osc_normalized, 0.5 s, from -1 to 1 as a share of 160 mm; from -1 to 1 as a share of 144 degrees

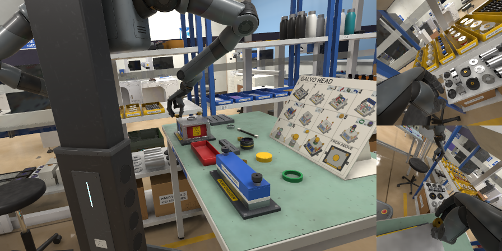R 397 -98 108, 1 0 -100, 21 98 0, 27, tips 17 25 124, 25 68 124, 6 68 124, -13 40 66. L 301 375 88, 0 -1 -100, -71 -70 1, 12, tips 16 -32 123, 25 -61 124, 6 -61 125, -13 -40 67. Base. Camera -687 -522 377, 91 31 -28, 30 -95 -8

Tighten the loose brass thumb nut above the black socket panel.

[-0.001, -0.002, 0.002, -0.001, 0.000, -0.012, 0.60, 0.000, 0.022, 0.000, 0.001, -0.016, 0.000, 0.000, -0.026, 0.000, 0.001, -0.001, 0.008, 0.000, 0.000, 0.000, 0.000, 0.000, 0.000, 0.74, 0.000, 0.000, 0.000, 0.000, 0.000, 0.000, 0.000, 0.000, 0.000, 0.000, 0.000, 0.000, 0.000, 0.000, 0.000]
